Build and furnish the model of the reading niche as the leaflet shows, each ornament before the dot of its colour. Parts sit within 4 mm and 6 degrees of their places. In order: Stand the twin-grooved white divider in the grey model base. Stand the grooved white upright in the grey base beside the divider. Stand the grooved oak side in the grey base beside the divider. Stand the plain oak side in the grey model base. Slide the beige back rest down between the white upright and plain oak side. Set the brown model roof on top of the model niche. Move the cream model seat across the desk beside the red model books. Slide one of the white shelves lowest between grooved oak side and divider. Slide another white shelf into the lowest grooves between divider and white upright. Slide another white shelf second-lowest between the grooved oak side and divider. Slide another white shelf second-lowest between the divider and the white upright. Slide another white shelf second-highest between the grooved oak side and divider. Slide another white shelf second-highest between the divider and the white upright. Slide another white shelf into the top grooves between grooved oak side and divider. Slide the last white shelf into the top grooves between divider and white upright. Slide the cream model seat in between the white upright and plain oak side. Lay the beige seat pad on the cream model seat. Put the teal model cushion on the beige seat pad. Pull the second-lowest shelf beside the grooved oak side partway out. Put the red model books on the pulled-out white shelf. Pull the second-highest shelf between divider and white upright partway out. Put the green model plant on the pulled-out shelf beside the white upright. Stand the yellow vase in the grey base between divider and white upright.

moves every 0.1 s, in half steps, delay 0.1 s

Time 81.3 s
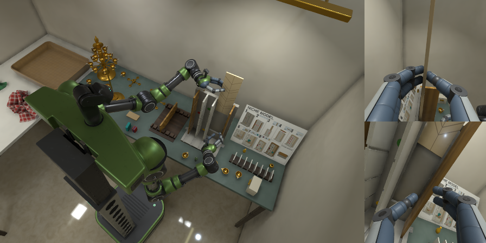C556 R569809432550506587567435466030t500476645i512523647m488523647e476820346 L567738465589498454454500411000t500508645i512491646m488491646e457767460

R481480512449486447500 L496532500
R481478512449486447500 L496520500
R479478508449486447500 L496510500
R477476507450486448500
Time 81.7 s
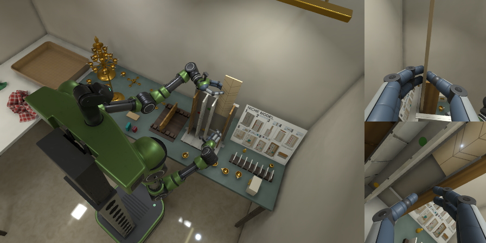C556 R566806434546515587548413490030t500476645i512523647m488523647e479819347 L567742465589498454454500411000t500508645i512491646m488491646e456768460

R477476507450486448500 Lt500484493
R482476514455488451500
R496482533465490462500
R513490551479494477500 L497498498
